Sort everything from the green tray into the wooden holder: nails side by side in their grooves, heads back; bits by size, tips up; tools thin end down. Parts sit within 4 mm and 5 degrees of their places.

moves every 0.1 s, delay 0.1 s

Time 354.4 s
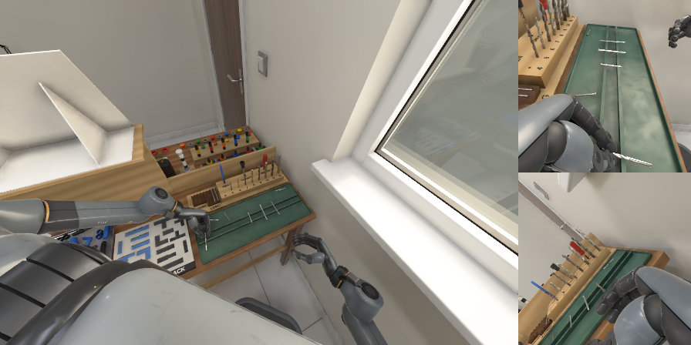C548 R533653296405518526529517594031t517523623i526570625m506570624r485570621e577615178 L448663309524579443431473433000t516459624i524446625m506456570r487460562e382560271 E520548

L503489504503502500500
L504482507509503499500
L505476511516505498500
L507475515521506497500
Re499500500 L508476517525507496500e494495479
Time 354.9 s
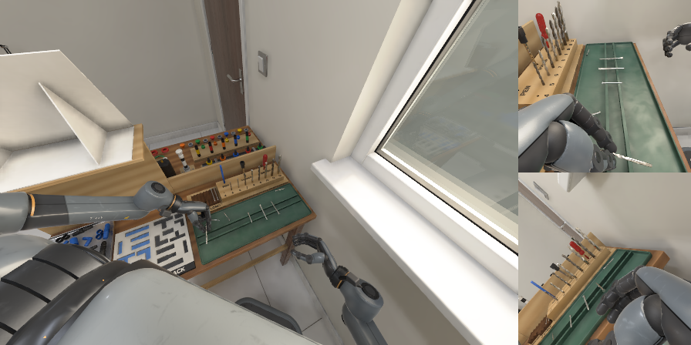C548 R533653296405517526529517594031t517523623i526570625m506570624r485570621e577615177 L451655314523587457426486434000t516459624i524446625m506456570r487460562e381554270 E520548

L508477520528506496500e492509470
L508479523530505496500e493522464
L507481525531504498500e496532463
L507484525532503499500e501540463
L508488526532503500500t503494498m500500499r500499499e507548466
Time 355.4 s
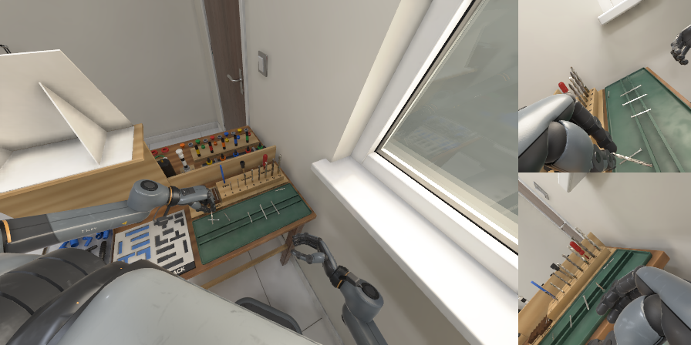C548 R533653296405518526529517594031t517523623i526570625m506570624r485570621e577615178 L455643328526596506420525445000t516459624i524446625m506456570r487460562e378560254 E520548

L509491527531503502500e514554470
L509495527530503504500e521556475
L508498527529502505500e528556478
L507500525527503505500e533553483
L507502523524503505500
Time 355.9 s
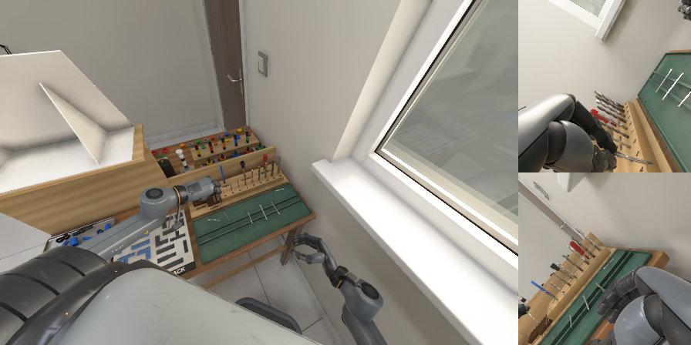C548 R533653296405518526529517594031t517523623i526570625m506570624r485570621e577615177 L460640345522580556415544471000t516459624i524446625m506456569r487459561e387588239 E520548

L506504520520502505500
L504505516515502504500
L502504511508502502500
L502503507503501501500
L501501503
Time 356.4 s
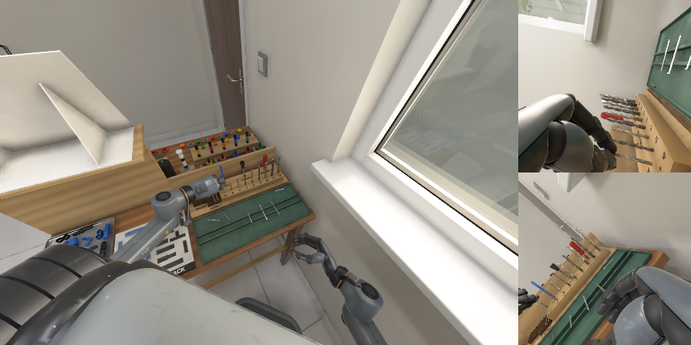C548 R533653296405518526529517594031t517523623i526570625m506570624r485570621e576615177 L462641354521562575412545487000t517459624i524446625m506456569r487459561e402607236 E520548

L500500501501500500500
hold
hold
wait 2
L500501500
L500502500
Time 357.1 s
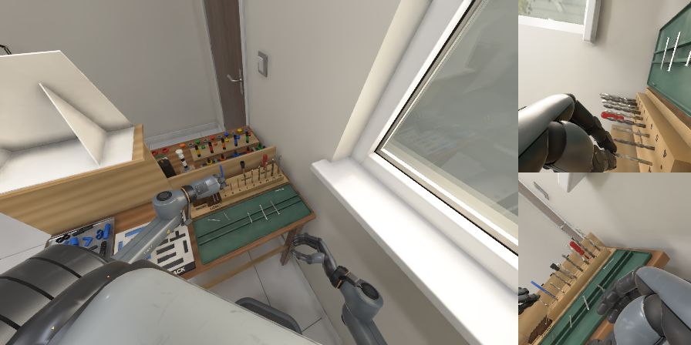C548 R533653296405518526529517594031t517523623i526570625m506570624r485570621e576615177 L462642355521562576411545488000t517459624i524446625m506456569r487459561e403608237 E520548

L500502500
L500502500
L500502500
L500502500
L500502500
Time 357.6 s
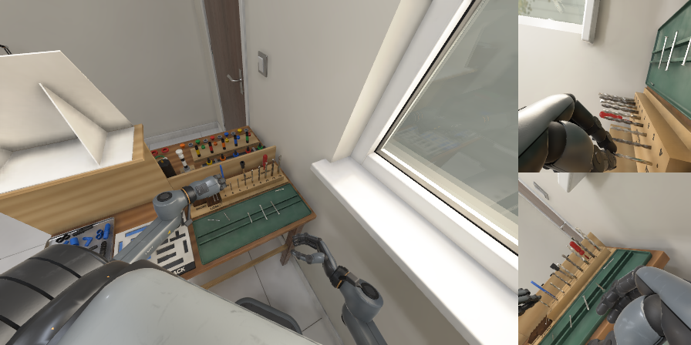C548 R533653296405518526529517594031t517523623i526570625m506570624r485570621e576615177 L462643355521562576411545488000t517459624i524446625m506456569r487459561e404608237 E520548

L500502500
L500502500
L500503500
L500503500
L500502500
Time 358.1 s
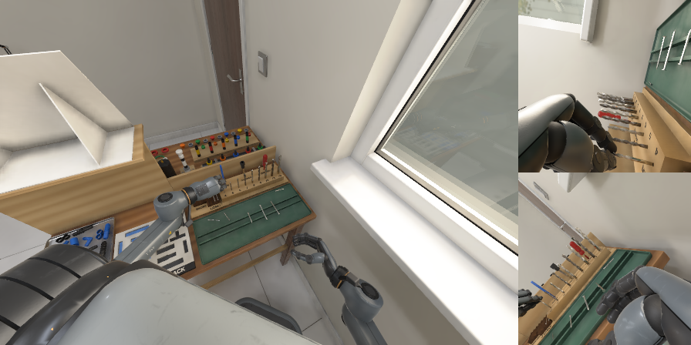C548 R533653296405518526529517594031t517523623i526570625m506570624r485570621e576615178 L462644355521562576411545488000t517459624i524446625m506456569r487459561e405609237 E520548

L499502500
L499503499
L500503499500500499500
L500504499501500499500
L500504500501500499500
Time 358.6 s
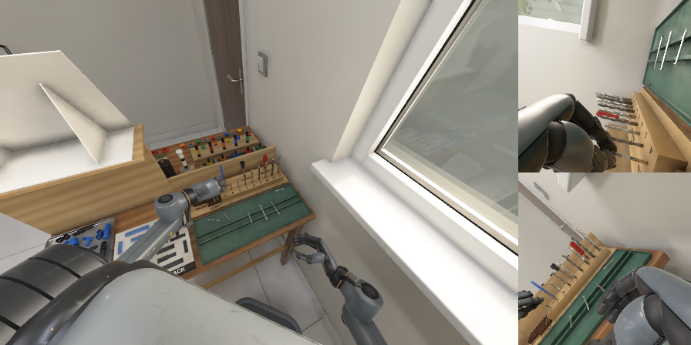C548 R533653296405518526529517594031t517523623i526570625m506570624r485570621e576615178 L462646355521561576412546488000t517459624i524447625m506456569r487459561e406610236 E520548

L499505500501500499500t500496499
L499506499i500503499
L500506499
L500500500
hold
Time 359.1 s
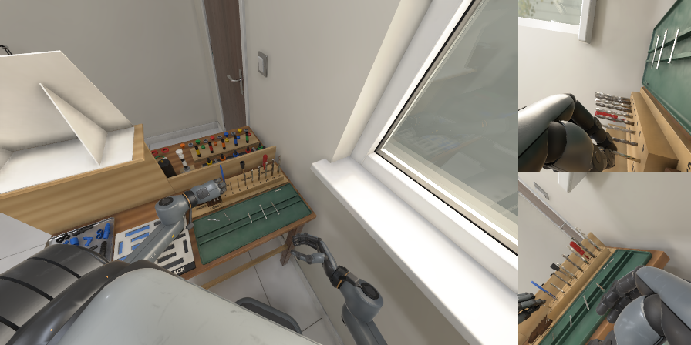C548 R533653296405518526529517594031t517523623i526570625m506570624r485570621e576615178 L461648355522560577412547489000t516457623i524448625m506456569r487459561e409612235 E520548

hold
hold
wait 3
Lt501498500i500501500
Lt500501500i500499500
Lt500501500
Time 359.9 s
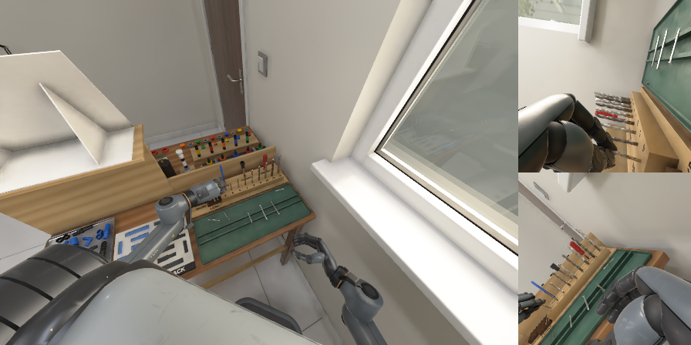C548 R533653296405518526529517594031t517523623i526570625m506570624r485570621e576615177 L461648354522560577412547488000t516457623i524448625m506456569r487459561e408611235 E520548

Lt500503500i500498500m500500501r500500501
Lt501508500i501493500m500500503r500501503
Lt501508500m500500504r500501504
Lm500500504r500501504
Li500498500m500500503r500500503
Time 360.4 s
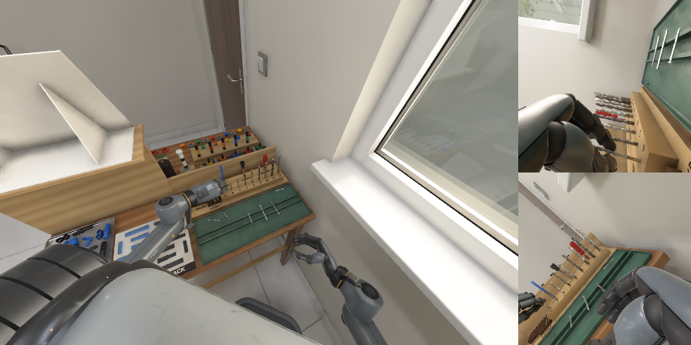C548 R533653296405518526529517594031t517523623i526570625m506570624r485570621e576615177 L461648354522560577412547488000t516464624i524442625m506456571r487460563e408611235 E520548

Lm500500502
hold
hold
hold
L500496495
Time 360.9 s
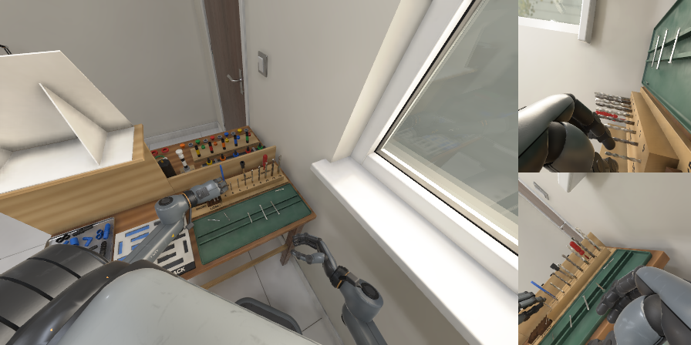C548 R533653296405518526529517594031t517523623i526570625m506570624r485570621e576615178 L461648354522560577412547488002t516467624i525440625m506456574r487460566e408611235 E520548

L501491490
L506488482497498501500
L512488476493496502500
L519491475490494503500
L524495477489493504500
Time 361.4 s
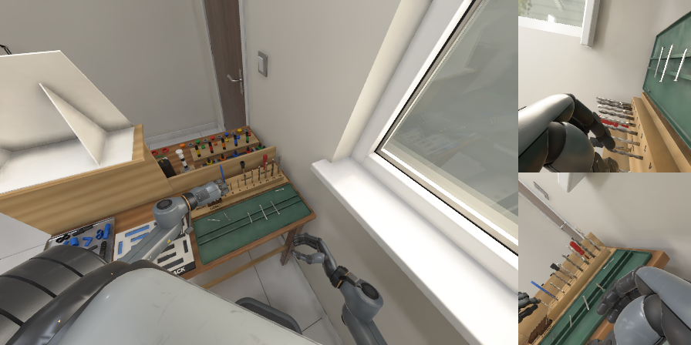C548 R533653296405517526529517594031t517523623i526570625m506570624r485570621e576615178 L464643347518564574412544483002t516467624i525440625m506456574r487460566e403606230 E520548

L526499481488493503500
L525502484488494502500
L525505485487493502500
L524508485486491502500
L524512485485490503500
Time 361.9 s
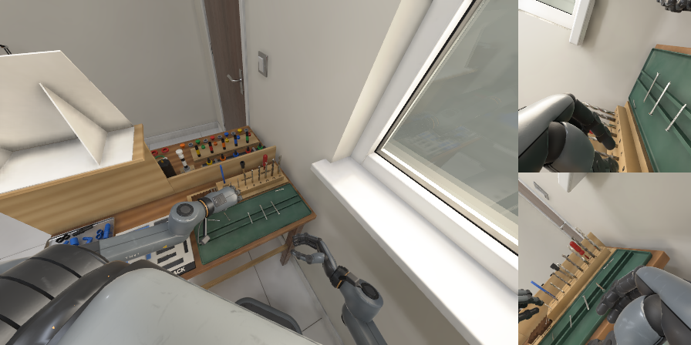C548 R533653296405518526529517594031t517523623i526570625m506570624r485570621e577615177 L476643337507579561413535465002t516467624i525440625m506456574r487460566e384582256 E520548

L526515485484491503500
L523517487485493502500
L518517491488494501500
L511514495492496500500
L505510498496498500500
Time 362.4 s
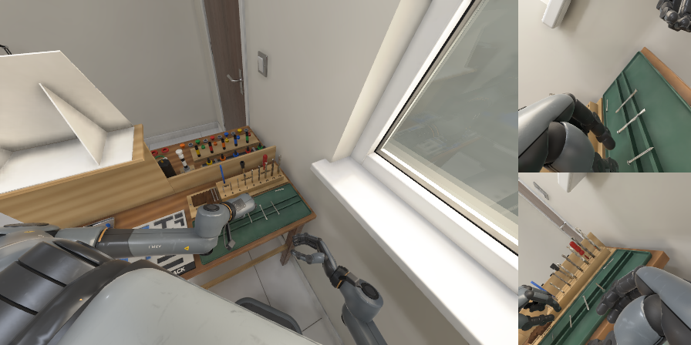C548 R533653296405518526529517594031t517523623i526570625m506570624r485570621e576615177 L488651329495592538419519444002t516467624i525440625m506456574r487460566e390586272 E520548

L501506499
hold
hold
hold
L501505501
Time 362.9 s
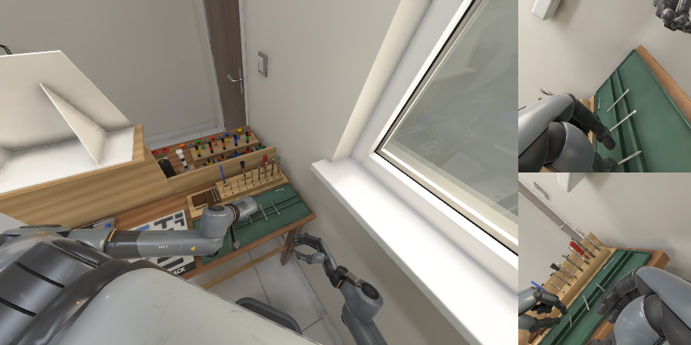C548 R533653296405518526529517594031t517523623i526570625m506570624r485570621e576615177 L490655328494594533421516441002t516467624i525440625m506456574r487460566e392589272 E520548

L502511501
L502514501500500499500
L501514501
L500511500
L500506499
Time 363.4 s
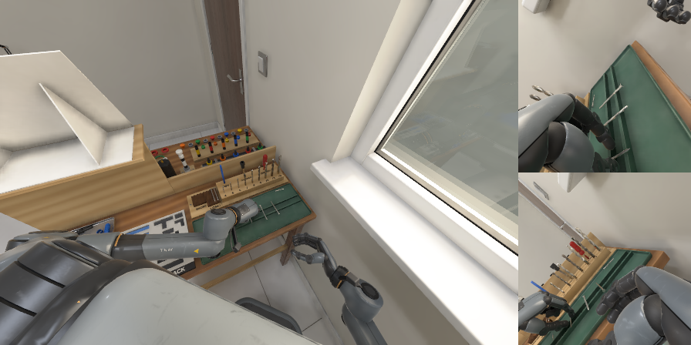C548 R533653296405518526529517594031t517523623i526570625m506570624r485570621e576615177 L491661328495594533421516441002t516467624i525440625m506456574r487460566e394592271 E520548

L500503500
L500501500500498500500t501497500i500503500
L500500500501492498500t500494500i499505500
L500500499502486495500e506515484
L499500499502483494500t500495500i499506500
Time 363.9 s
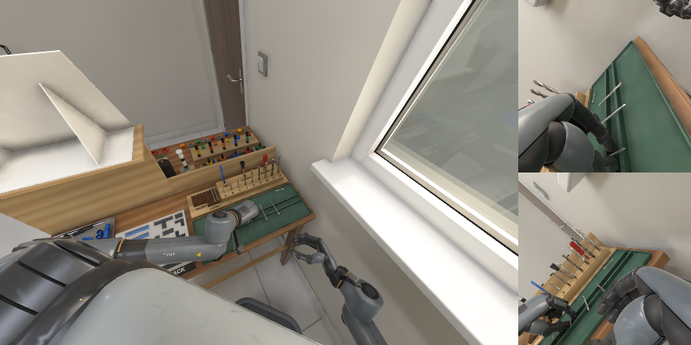C548 R533653296405518526529517594031t517523623i526570625m506570624r485570621e576615177 L491663328494594533427518434000t517463624i524443625m506456574r487460566e395595269 E520548

L499500499502483494500t500496500
L500500500502489497500t501496498i500505498m500500499r500500499
Lt501496498m500500497r500500497
L500500500500500500500t501494498i499506498
Lm500500497r500500497
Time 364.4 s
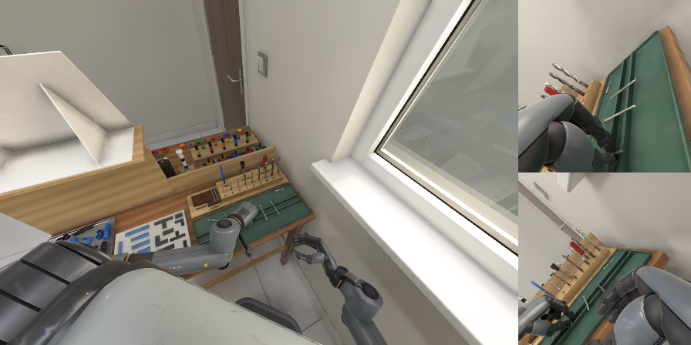C548 R533653296405518526529517594031t517523623i526570625m506570624r485570621e576615178 L491663328494594534442525422000t516461623i524447625m506456573r487459564e398603261 E520548

Lm500500497
hold
L500499500
L498496502
L493491503
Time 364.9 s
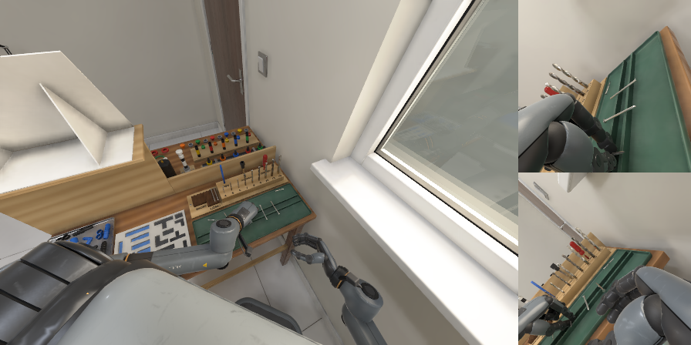C548 R533653296405518526529517594031t517523623i526570625m506570624r485570621e576615178 L491662328494594534442525422000t516460624i524447625m506456569r487459562e398602261 E520548

L482487507
L470485512501499499500
L458486516502499499500e474465495
L449487519503499499500e474459493
L446490520e477458491
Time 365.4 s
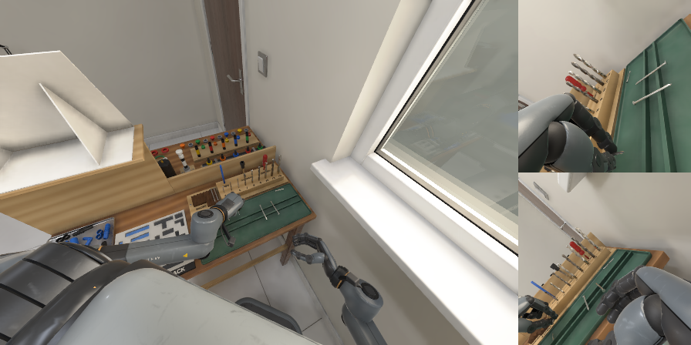C548 R533653296405517526529517594031t517523623i526570625m506570624r485570621e576615178 L475655334495593536443527422000t516460624i524447625m506456569r487459562e389591260 E520548

L446493520501498500500e483464489
L446496520500498501500e487470488
L445499520499498501500e491477488
L447502519498498501500e494484489
L451504517e497492489
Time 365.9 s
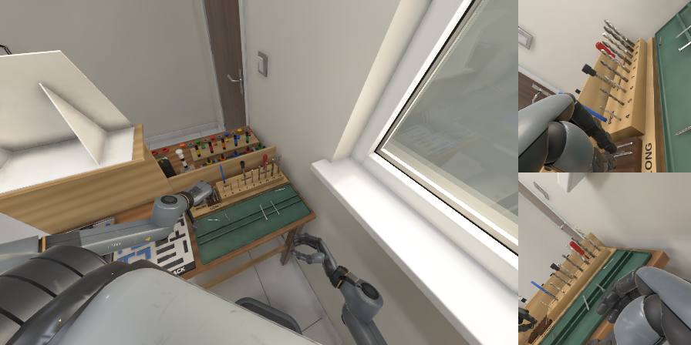C548 R533653296405517526529517594031t517523623i526570625m506570624r485570621e576615178 L445652345493593536445527421000t516460624i524447625m506456569r487459562e380572255 E520548

L459507512499499501500e499500489
L469509507
L481509504
L490507502
L496504501
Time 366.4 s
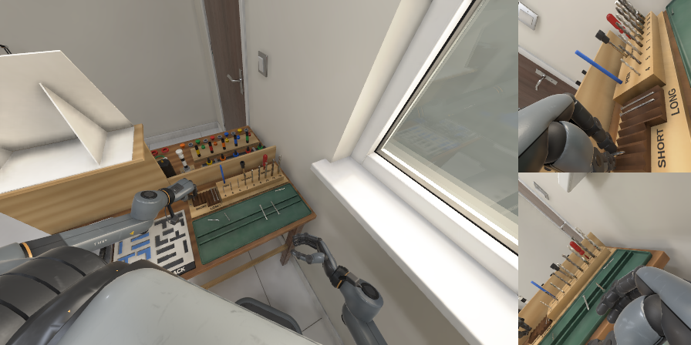C548 R533653296405518526529517594031t517523623i526570625m506570624r485570621e577615178 L428656350492594534446525420000t516460624i524447625m506456569r487459562e380573249 E520548

hold
hold
hold
L500501499500501500500
L499503499500502500500t503495499r500499499
L499503499500502500500
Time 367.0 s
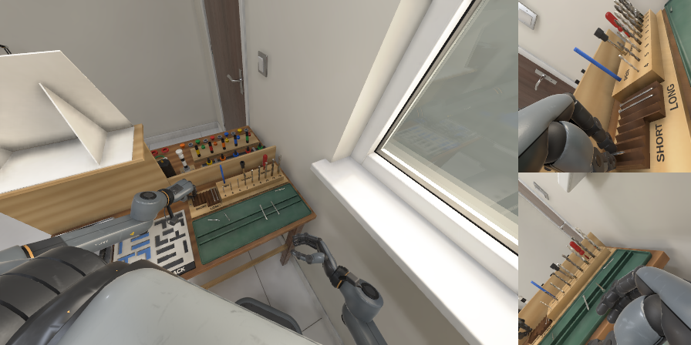C548 R533653296405518526529517594031t517523623i526570625m506570624r485570621e576615177 L428657350492594534445525420000t516460624i524447625m506456569r487459562e381574248 E520548

L500502500500502500500
hold
Lt501496499i500504499
Lt500499500i500501500
Lt500501500i500499500
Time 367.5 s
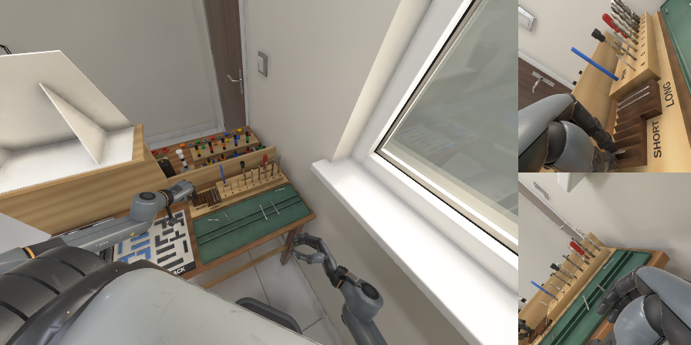C548 R533653296405518526529517594031t517523623i526570625m506570624r485570621e576615177 L427658350493594535443525422000t517460624i524446626m506456569r487459561e381576247 E520548

Lt500501500
Lt500502500i500498500
Lt501502500i501493501
Lt501505499i501488501m500500501r500500501
Lt501505499i502485500m500500503r500501503
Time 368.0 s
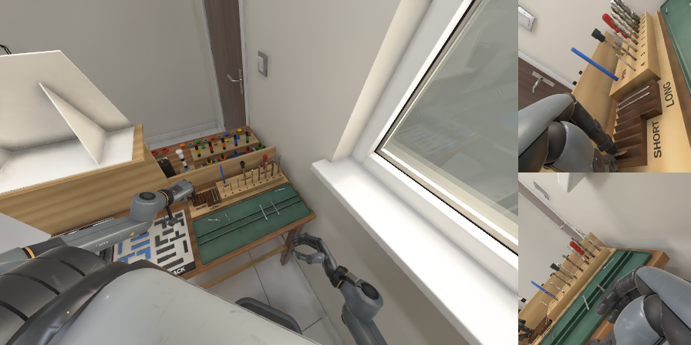C548 R533653296405518526529517594031t517523623i526570625m506570624r485570621e576615177 L427658350493594535443525422000t516464624i524448625m506456569r487459561e381576247 E520548

Lt500503500i501492500m500500504r500501504
Lt500501500i500500499m500500504
Li500505499r500500502
Lt500499500m500500502
Lr500500501
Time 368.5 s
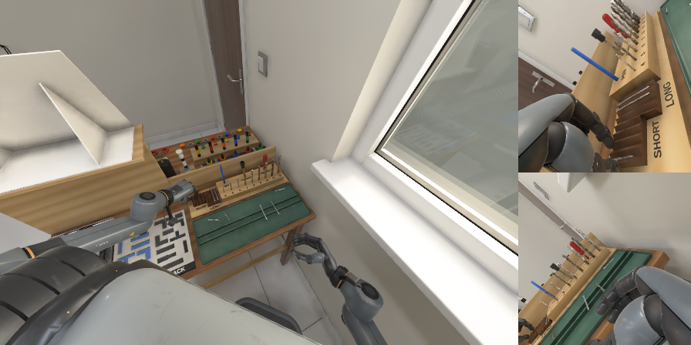C548 R533653296405518526529517594031t517523623i526570625m506570624r485570621e576615177 L427658350493594535443525422004t517468624i525438626m506457574r487460565e381576247 E520548

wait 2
L504496499
L510492499
L521488498499500499500
L533485496498501499500
L545485493496503498500
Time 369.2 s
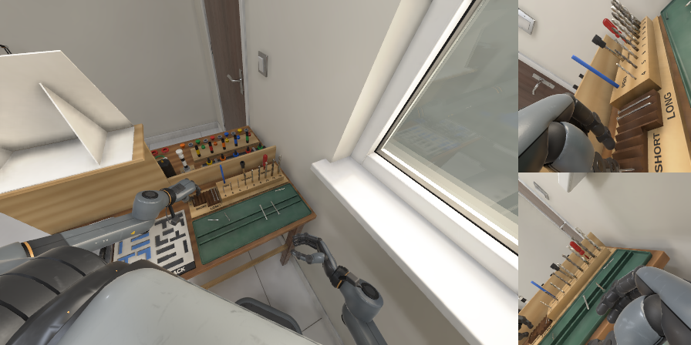C548 R533653296405518526529517594031t517523623i526570625m506570624r485570621e577615178 L430656350493594534443525422002t517467624i525440625m506457575r487460566e380572250 E520548

L552487491494504496500
L554489490493505496500
L553492490493505496500
L552495490493505496500
L552497490493506497500
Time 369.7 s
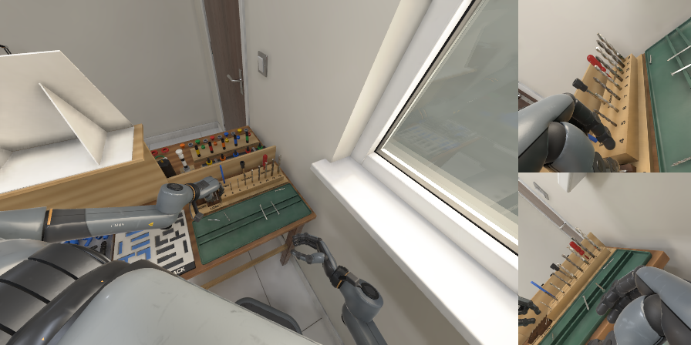C548 R533653296405518526529517594031t517523623i526570625m506570624r485570621e576615177 L460649344502597524439520423002t517467624i525440625m506457575r487460566e381563268 E520548

L553498491493507498500
L555500492493508498500e519519532
L554504493492508499500e523521533
L549507494493508500500e525522530
L540510497494507500500
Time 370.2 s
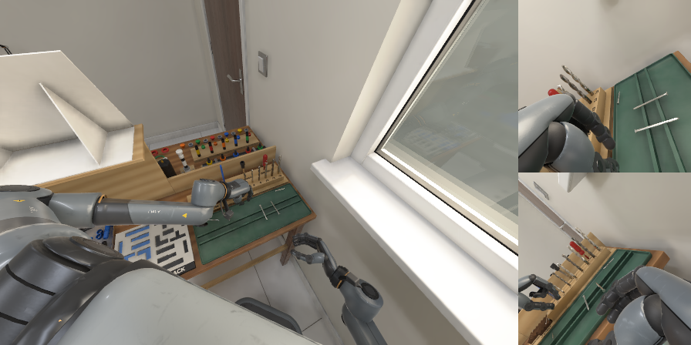C548 R533653296405518526529517594031t517523623i526570625m506570624r485570621e576615177 L489650339507599510430512429002t517467624i525440625m506457575r487460566e391573285 E520548

L530512500495506500500
L518510501496504500500
L508508502498502500500
L502504502
hold
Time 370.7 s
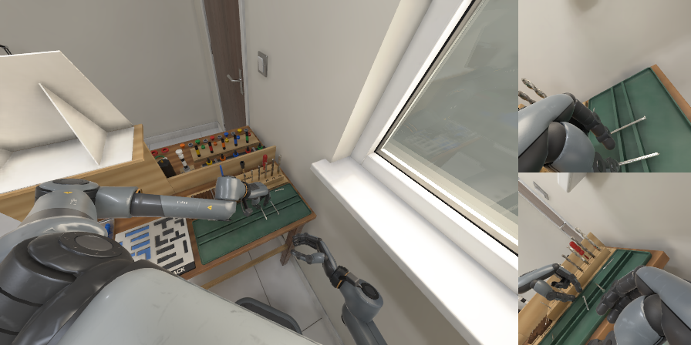C548 R533653296405518526529517594031t517523623i526570625m506570624r485570621e576615177 L503655338507600501424506435002t517467624i525440625m506457575r487459566e400580294 E520548

hold
hold
L501503498
L502507495
L503510492
L503511492
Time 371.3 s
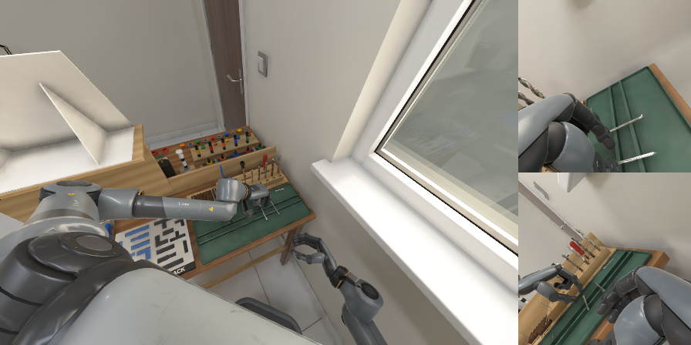C548 R533653296405518526529517594031t517523623i526570625m506570624r485570621e576615177 L503656338507600501424506436002t517467624i525440625m506457575r487459566e401582294 E520548

L503510494
L501510497
L500507500
L500504501
L500502500
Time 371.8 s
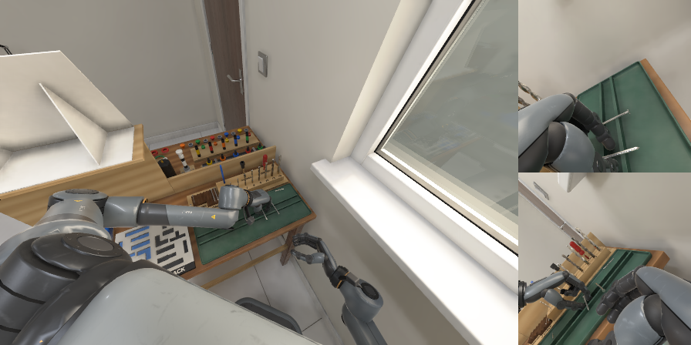C548 R533653296405518526529517594031t517523623i526570625m506570624r485570621e576615178 L504662335507600501424506436002t517467624i525440625m506457575r487460566e402586292 E520548

L500501499500499500500t500497500i500503500
L500500500500493500500t500494500i500505500
L500499500500487500500i500505500
L500499499500484500500t500494500i500506500
L499500499500484500500i500505500
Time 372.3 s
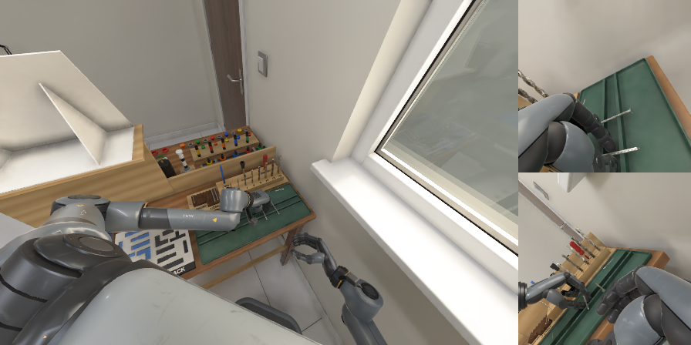C548 R533653296405518526529517594031t517523623i526570625m506570624r485570621e576615177 L504663335507600501431506428000t517463624i524444625m506457575r487459566e403590290 E520548

L499500500501490500500t500496498i499504498m500500499r500500499
Lm500500497r500500497
Lt501493498i499507498
Lm500500497r500500497
Lm500500497
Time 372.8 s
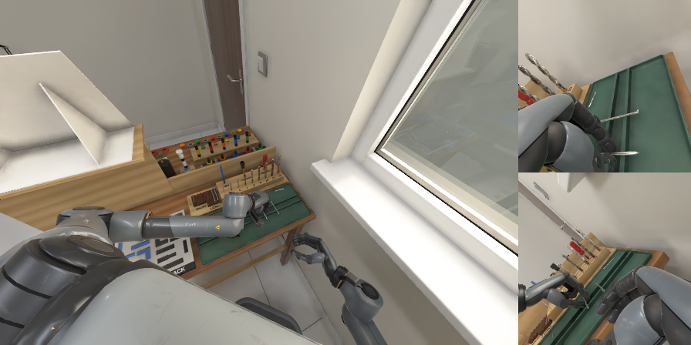C548 R533653296405518526529517594031t517523623i526570625m506570624r485570621e576615178 L504663335507600503442507419000t516461623i524446625m506456573r487459564e404595286 E520548

hold
hold
L500500500
L500499500
L500498500
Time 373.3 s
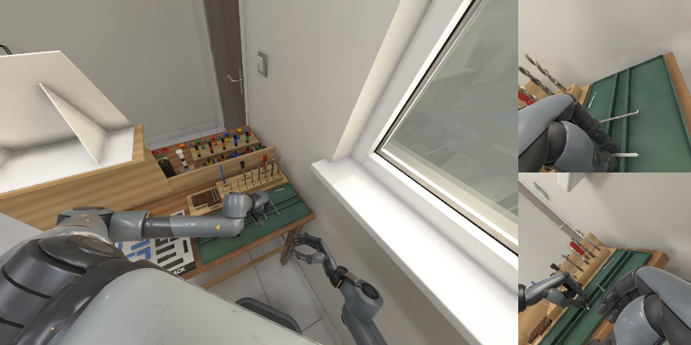C548 R533653296405518526529517594031t517523623i526570625m506570624r485570621e576615178 L504663335507600503442507419000t516461624i524447626m506456570r487459562e404595286 E520548

L500497500
hold
hold
hold
L500501500
L500502500t503493499m500500499r500499499
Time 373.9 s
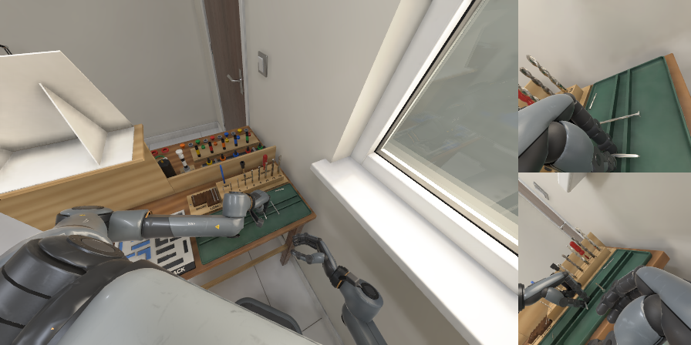C548 R533653296405518526529517594031t517523623i526570625m506570624r485570621e576615178 L504662335507600503442507419000t516461624i524447626m506456570r487459562e403594286 E520548

L500503499
L500503499e501499503
Le501498503
hold
L500501500
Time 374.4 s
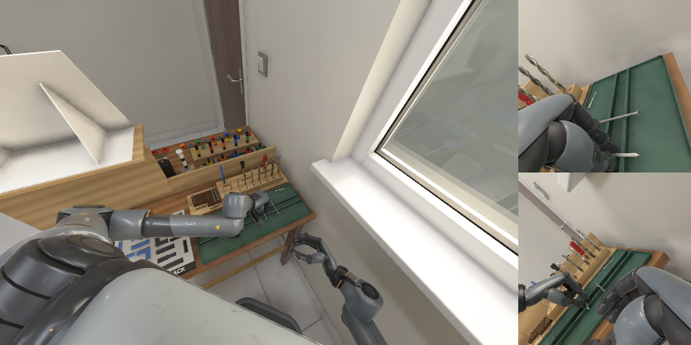C548 R533653296405518526529517594031t517523623i526570625m506570624r485570621e577615178 L504663335507600503442507419000t516461625i524447626m506456569r487459561e404594287 E520548

hold
Lt502495498i499505498
Lt501498500i500502500
Lt500501500i500499500
Lt500501500i500498501
Lt500501499i500498500
